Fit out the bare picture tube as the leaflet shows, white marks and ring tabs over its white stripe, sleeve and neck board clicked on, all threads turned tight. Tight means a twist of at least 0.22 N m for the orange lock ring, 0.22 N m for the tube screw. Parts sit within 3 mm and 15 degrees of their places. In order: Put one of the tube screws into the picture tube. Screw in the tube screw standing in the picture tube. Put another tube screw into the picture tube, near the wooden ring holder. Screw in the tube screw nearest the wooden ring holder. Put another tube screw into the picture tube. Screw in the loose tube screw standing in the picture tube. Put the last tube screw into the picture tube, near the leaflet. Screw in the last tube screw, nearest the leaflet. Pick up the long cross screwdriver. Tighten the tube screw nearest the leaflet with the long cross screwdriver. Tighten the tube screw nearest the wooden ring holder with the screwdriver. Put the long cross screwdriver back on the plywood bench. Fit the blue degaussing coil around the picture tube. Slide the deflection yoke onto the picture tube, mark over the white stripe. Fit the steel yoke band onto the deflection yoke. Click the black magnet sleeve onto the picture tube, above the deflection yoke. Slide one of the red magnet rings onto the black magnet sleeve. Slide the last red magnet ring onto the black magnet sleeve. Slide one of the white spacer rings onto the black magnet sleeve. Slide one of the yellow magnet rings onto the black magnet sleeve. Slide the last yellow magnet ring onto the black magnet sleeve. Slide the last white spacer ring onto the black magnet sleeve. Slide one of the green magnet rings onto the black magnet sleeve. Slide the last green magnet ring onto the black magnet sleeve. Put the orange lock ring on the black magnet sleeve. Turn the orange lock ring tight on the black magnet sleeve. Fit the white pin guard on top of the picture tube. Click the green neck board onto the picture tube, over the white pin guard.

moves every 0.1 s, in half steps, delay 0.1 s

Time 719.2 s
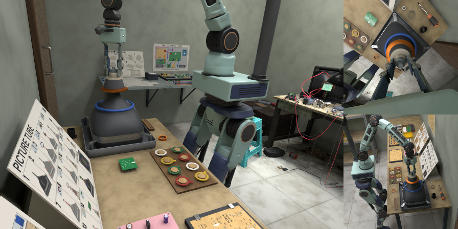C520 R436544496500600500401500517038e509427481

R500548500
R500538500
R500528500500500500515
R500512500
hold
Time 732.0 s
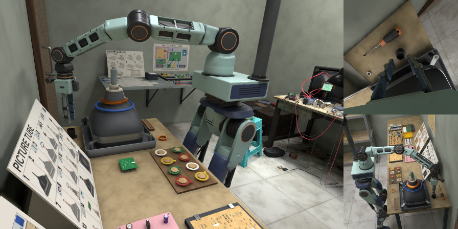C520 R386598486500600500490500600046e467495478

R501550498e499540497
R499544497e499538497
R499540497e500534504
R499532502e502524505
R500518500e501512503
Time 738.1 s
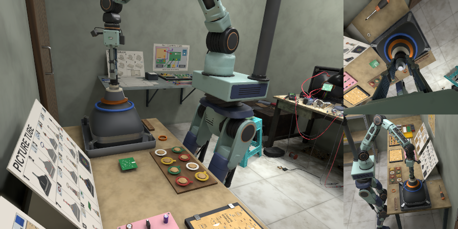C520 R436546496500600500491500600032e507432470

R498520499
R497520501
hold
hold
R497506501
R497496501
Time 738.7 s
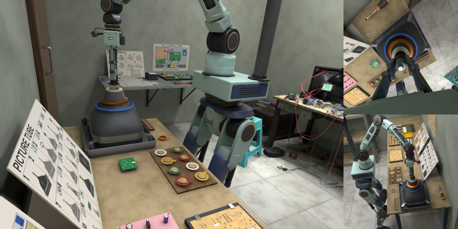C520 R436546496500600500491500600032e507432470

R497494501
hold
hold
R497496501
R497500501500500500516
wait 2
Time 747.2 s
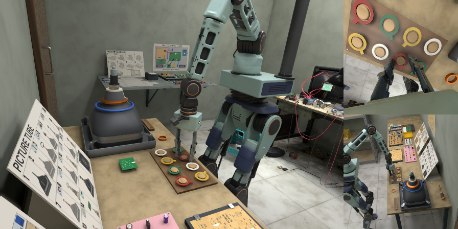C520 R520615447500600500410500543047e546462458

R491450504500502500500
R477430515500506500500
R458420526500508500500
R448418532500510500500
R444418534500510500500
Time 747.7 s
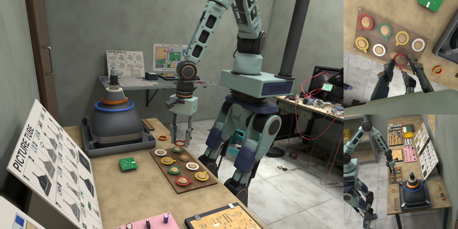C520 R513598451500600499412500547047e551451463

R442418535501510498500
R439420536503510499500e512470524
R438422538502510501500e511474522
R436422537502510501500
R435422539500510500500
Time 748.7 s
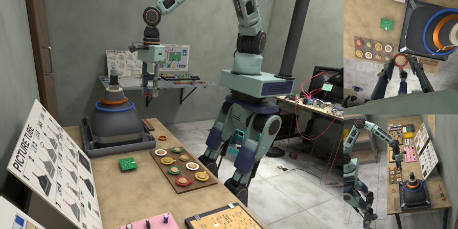C520 R478554472499600500422500563047e551435480

R432430541500510500500
R429432542500510500500e470512514
R429434542500510500500
R427438541500510500500
R423442546500510500500
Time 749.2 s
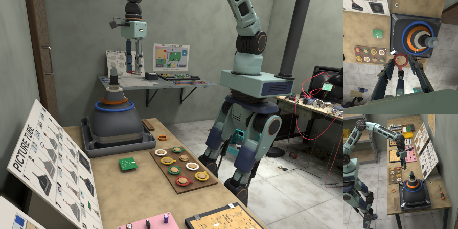C520 R459534484500600500429500570047e544437486

R420450547500508500500
R421474545499508502500
R430502541499508502500
R452522527499508502500
R478532511
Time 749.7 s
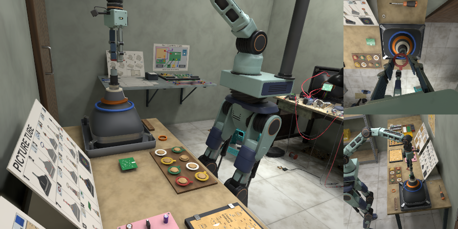C520 R439527496500600500435500576047e527449494

R495522502
hold
hold
hold
R497520496
R495540493
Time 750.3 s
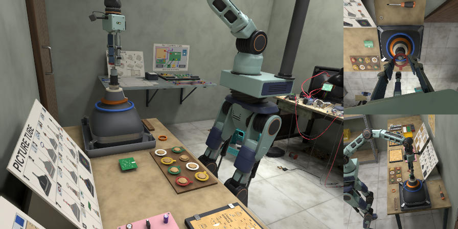C520 R437531497500600500436500577047e525451494

R496550495
R498546499e493518487
R500534500e497512489
R501522498
R500508500
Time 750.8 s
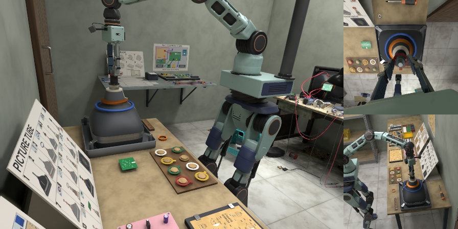C520 R437542496500600500436500577047e523456492

hold
hold
R500514500
R500528500
R500532500
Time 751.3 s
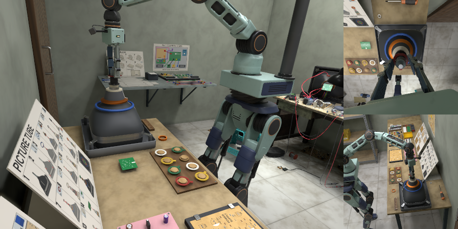C520 R437544496500600500436500577047e523456492

R500528500
R500522500
R499516502500500500513
hold
hold
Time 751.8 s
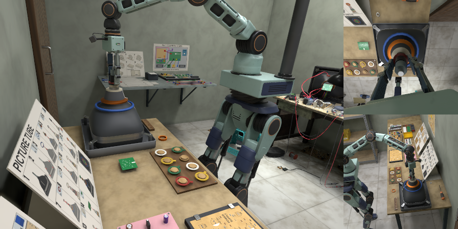C520 R436551496500600500436500577050e521458492

hold
hold
hold
R500478500
R501452498
R501426498500502500500
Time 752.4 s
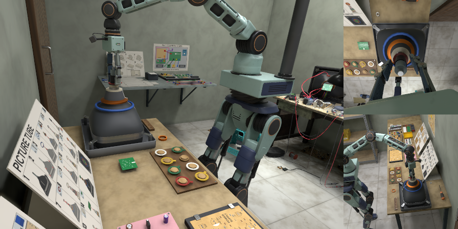C520 R437550496500600500436500577060e522458492

R502412496500504500500
R514408487500512500500
R528416472501520498500e531470484
R545450447501522498500
R559488429500520500500
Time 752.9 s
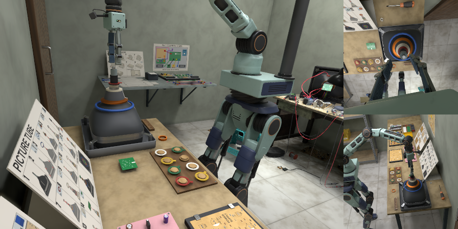C520 R440527493500600500443500582060e527450492

R566516428500520500500
R569532427501522498495
R563542429501522498500
R560550430500522500500e545494456
R559552433500522500500e541500456
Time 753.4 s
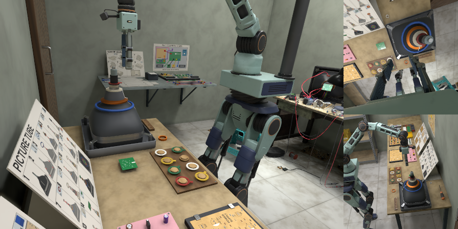C520 R457531473500600500461500592055e543441481

R560556436501522498500e536504460
R557558437498522499500e532506463
R557560437498522499500
R557562437500522500500
R556562439500520500500
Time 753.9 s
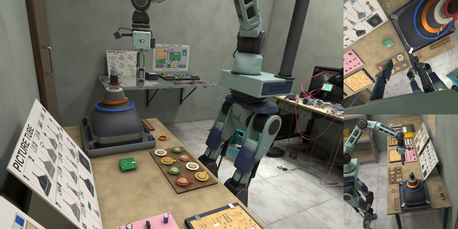C520 R473547455500600500482500598055e553443469

R556562439500520500500
R555564441500522500500
R553566440498522499500
R553568440498522499500
R552568441500522500500e529540456
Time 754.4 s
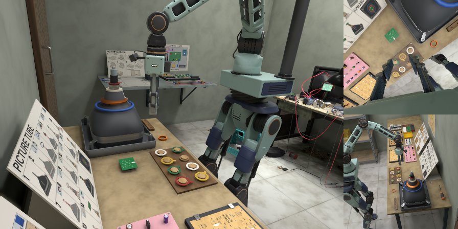C520 R489565438500600500503500600055e561449459

R552568441500522500500e529544456
R551568443500522500500e526544462
R551570443500522500500e525546464
R552572441498520499500e524548465
R550570442497520501500
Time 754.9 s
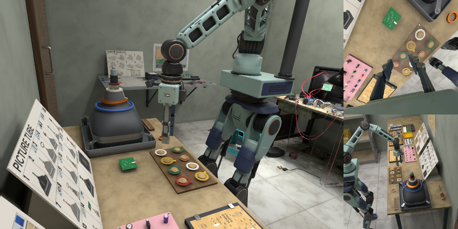C520 R503584422500600501524499597055e568461447

R544568448499520502500
R542564454500520500500
R533550465498514499500
R520534479497508501500
R507514490499504502500
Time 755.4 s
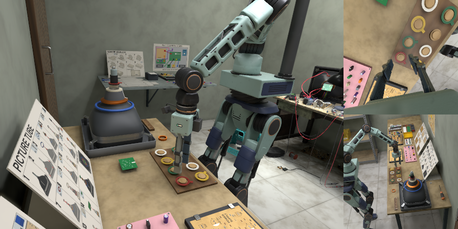C520 R515602409500600501541499591055e574475440

R502504496500502500500
hold
hold
R501514503
R503530504500502500500
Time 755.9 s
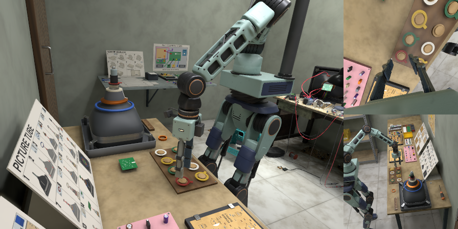C520 R516604408500600500543500590055e574476439

R501540503
R501538503500502500500
R499532502
R499524502
R500512500
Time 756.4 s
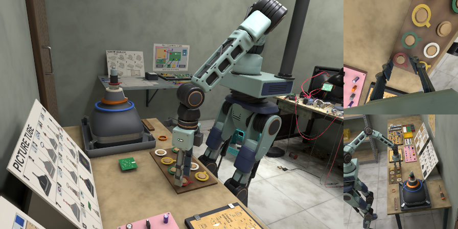C520 R516613408500600501544500590055e572482438

hold
hold
R500500500500500500482
hold
hold
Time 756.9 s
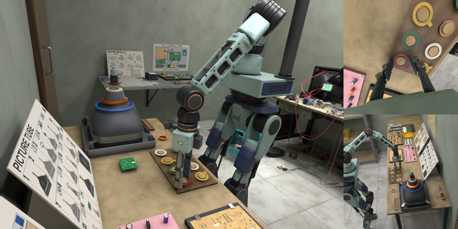C520 R516614408500600500544500590052e572483438

hold
hold
hold
hold
hold
R501476503e511484501
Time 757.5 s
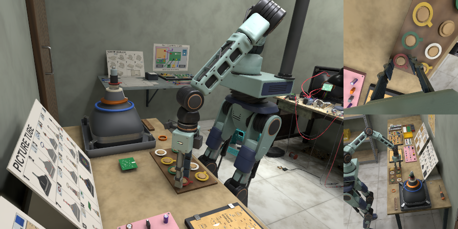C520 R516614408500600500544500590048e572483438

R498450508500498500500e512462506
R489430526500492500500e505442516
R475420548500490500500e496430525
R469418561501490498500e488428532
R464422567501490498500e485434535
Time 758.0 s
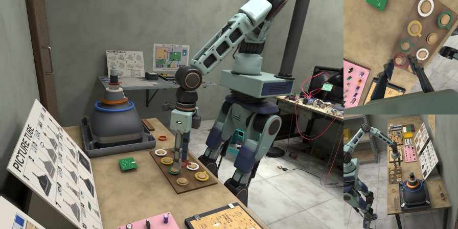C520 R513598416499600499539501592048e573471441

R460424569501490498500e482440536
R457428570503488499500
R455430571502488501500
R453432570500490500500
R450432571501490498500
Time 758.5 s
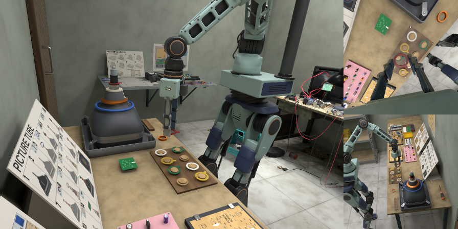C520 R501578435499600499529501596048e568454452

R448436570503490499500
R445436568503490499500e478472534
R443436568500488500500e476478533
R441438567500488500500e473480536
R441440567500490500500
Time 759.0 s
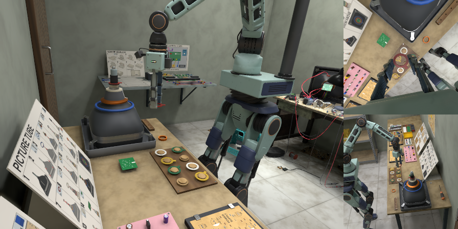C520 R486559454500600499519501598048e561444463

R437440567502490501500
R434440567502490501500
R433444565500490500500
R430444563500488500500
R427448564500488500500
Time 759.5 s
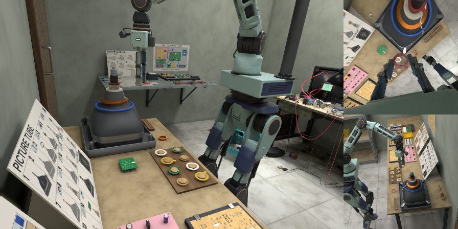C520 R468543472500600500509500600048e551440474

R426450561500490500500e449516530
R423452562499490502500e443524532
R420456560499490502500
R417468557499490502500
R424484549500490500500
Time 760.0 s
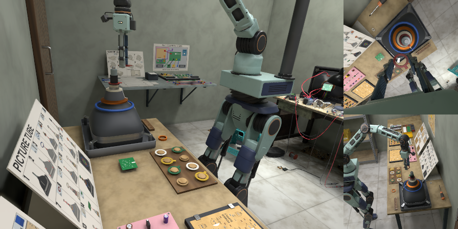C520 R447529489500600500499500600048e536446484

R445504533500492500500
R469518518
R486514506500498504500
R496506500
R501500498
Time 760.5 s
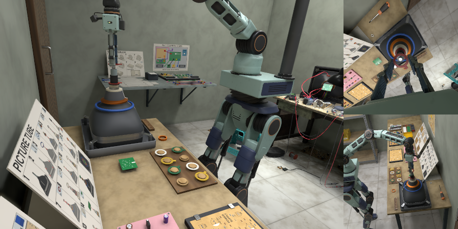C520 R436531496500600500493500600048e524455491

hold
R500504500
R498520499
R498538499501500498500
R497546501
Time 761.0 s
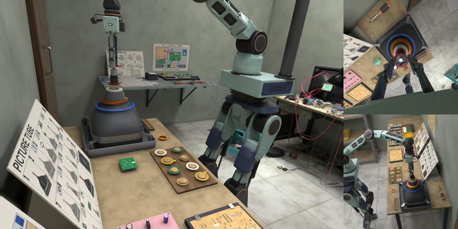C520 R436534496500600500493500600048e524455491

R499544502
R502532501
R501520498
R501510498
R500504500
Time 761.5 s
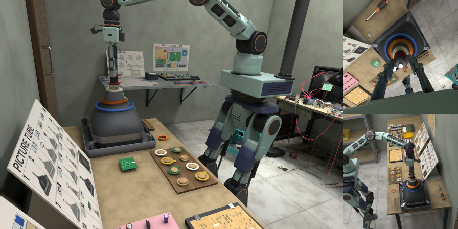C520 R436543496500600500493500600048e522458490

hold
hold
R500520500
R500538500
R500538500
R500524500499500502512
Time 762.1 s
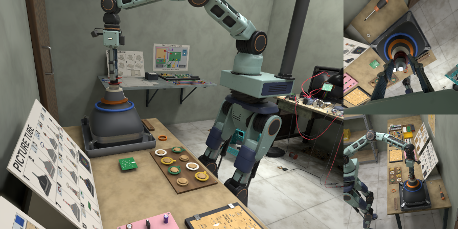C520 R436547496500600500493500600048e522460489

R500512500
R500502500500500500500
hold
hold
hold
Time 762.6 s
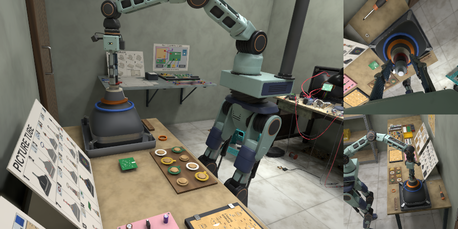C520 R436551496500600500493500600060e521460489

R498478499e504496497
R500450500e507488499
R503424499500502500500
R509412500500504500500
R539432493500506500500
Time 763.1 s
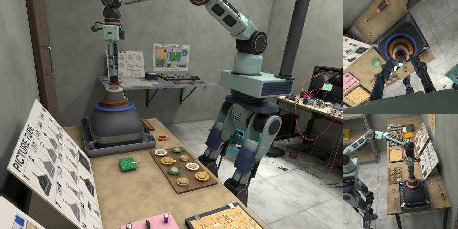C520 R437538496500600500494500600060e523457489

R571466484500510500500
R587510475501512498500
R584544471501512498495
R579564468501512498500e554476460
R576568465501512498500
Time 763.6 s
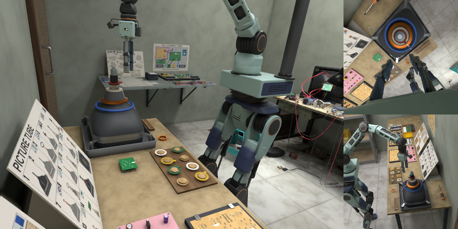C520 R456538490499600500504500600055e539443484

R570574459501512498500
R563576460501510498500
R561578459500512500500
R558580456500512500500
R556580452500512500500e516524461
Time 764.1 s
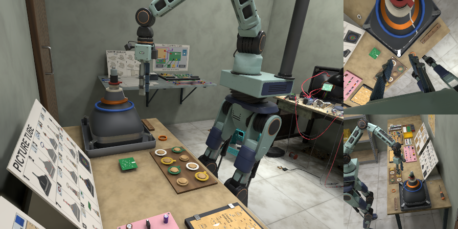C520 R475559479500600500516500599055e548442474

R551582452500512500500e512530459
R548582450500512500500e507532461
R543580450500512500500e503536463
R542584449500512500500e501542462
R537584449498510499500e501546462
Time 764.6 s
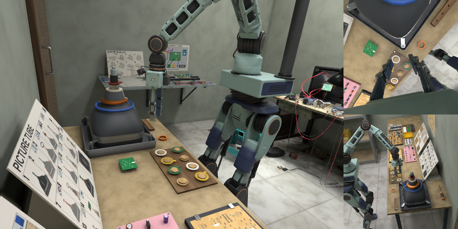C520 R488582466500600501527500596055e551450463

R534584450498510499500e499550463
R527578455500510500500
R519560467499508502500
R509540482499506502500
R504520493
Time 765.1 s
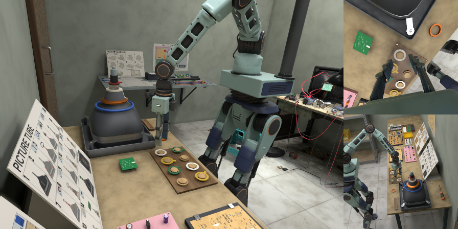C520 R496602455500600501536500593055e551463454

hold
R500500500
hold
hold
hold
R497514501
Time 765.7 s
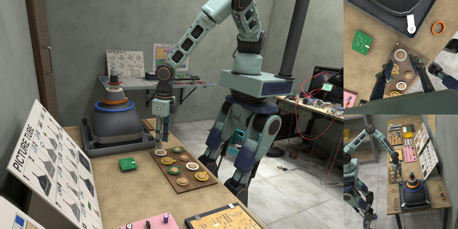C520 R496604454500600500536500593055e550465453

R495530502
R495540502
R496540503
R499532502
R500524500
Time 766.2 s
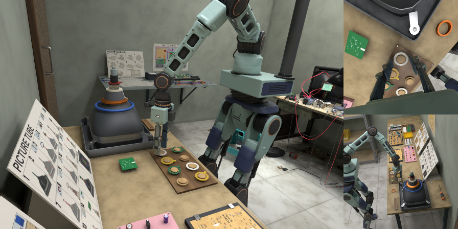C520 R495612455500600500536500593055e546470453

R498512499
hold
hold
R502500501500500500483
hold
hold
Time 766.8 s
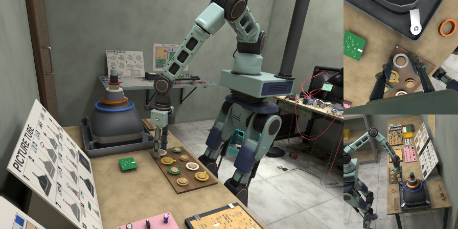C520 R495615455500600500536500593055e545473453

hold
hold
hold
hold
hold
R498476499
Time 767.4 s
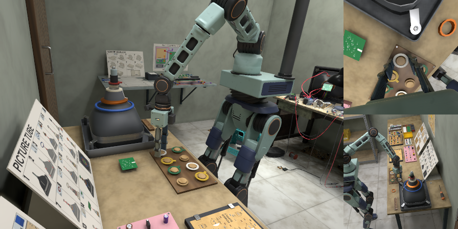C520 R495615455500600500536500593047e545473453

R497450501
R495424504e526452506
R491410509e531446509
R483402511e528444516
R476402517e520448522
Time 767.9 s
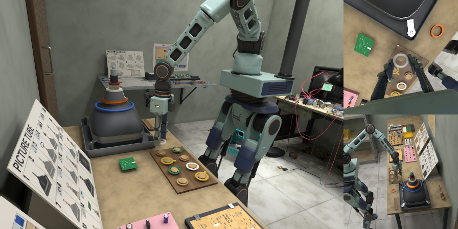C520 R493599455499600500536500593047e550462455

R468402524501500498500e515454523
R462406526e510462525
R459410528e502466528
R454414533e497470528
R449414534e490476529
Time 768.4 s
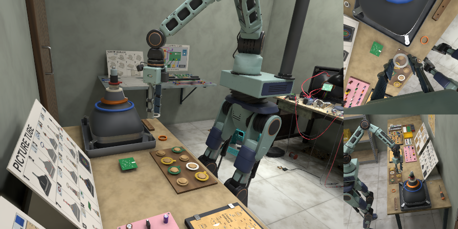C520 R485573462500600500536500593047e554449462

R448418536e485482529
R444420539e481486528
R443424541e477490528
R440426543e469496529
R434430545e464502531
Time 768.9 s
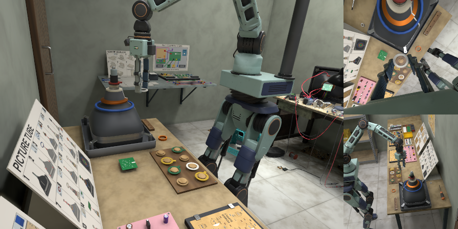C520 R470550472500600500536500593047e550444470

R433436547e457508532
R431440548e451514534
R429444551e447520538
R426452552
R426470552
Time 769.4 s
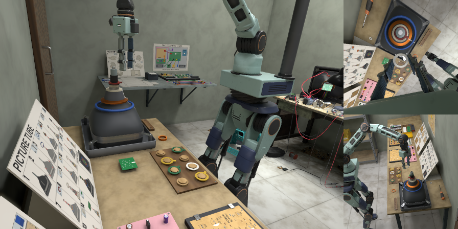C520 R451532485501600500536499593047e537447480

R431490548
R452512532
R477524515
R491518504
hold
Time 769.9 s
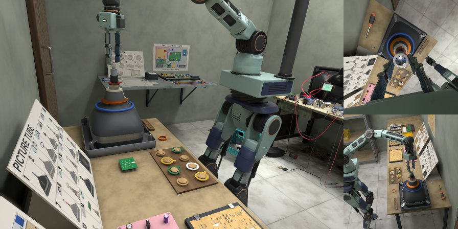C520 R437530496501600500536500593047e524456489

hold
hold
R500520500
R500540500
R500550500
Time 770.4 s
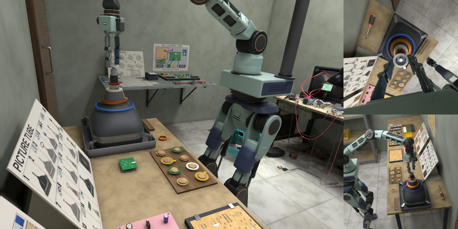C520 R436534496500600500536500593047e523457489

R500546500
R502534501
R500520500
R500508500
hold
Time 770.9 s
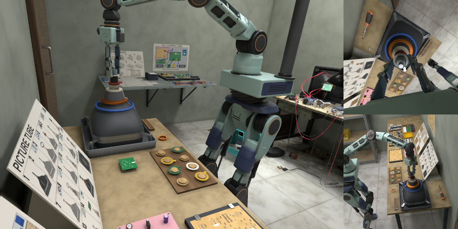C520 R436543496500600500536500593047e522459488

R500500500
hold
R500504500
R500518500
R500532500e497516489
R500532500
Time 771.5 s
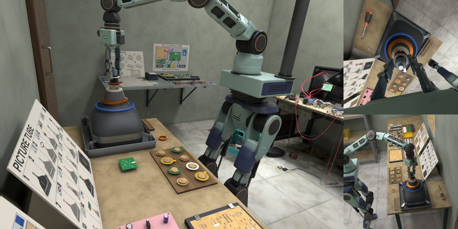C520 R436546496500600500536500593047e522460487

R500522500500500500513
R501510498
hold
hold
hold
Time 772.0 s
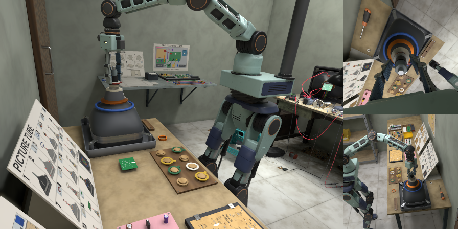C520 R436550496500600500536500593060e522462486

hold
R500476500
R502454501
R513440497
R530446490500498500500
R557484477
